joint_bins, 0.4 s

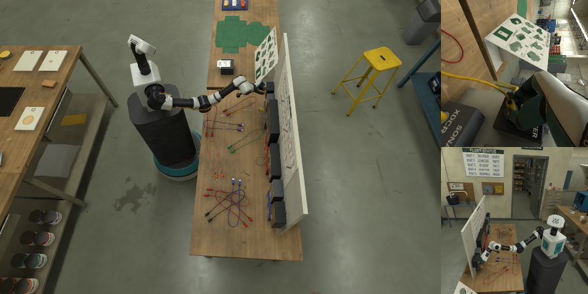R joints 57 -1 65 21 -67 -83, 758 -178 203, 68 -26 -69, 36 93 0, 3, tips 18 34 124, 16 59 125, 7 46 62, -10 44 56, -22 43 50. Torso joints 324. Base. Camera 172 -1222 1562, 10 46 -88, 95 -30 -5

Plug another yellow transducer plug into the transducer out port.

133 130 119 131 131 126 0 128 128 128 128 128 128 128 128 128 128 128 128 128 128 128 128 128 128 128
